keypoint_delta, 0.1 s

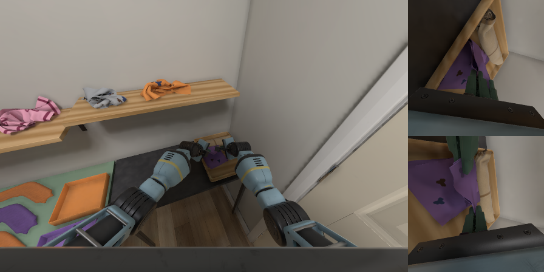R 112 605 566, -27 68 68, -23 -73 64, 3. L 25 606 538, 45 70 55, 45 -71 53, 3. Base. Head 0 42. Camera 680, 0 67 74, 100 0 0

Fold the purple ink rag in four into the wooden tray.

R504508490501508491498503498 L503510487504498499499504495 B500500500
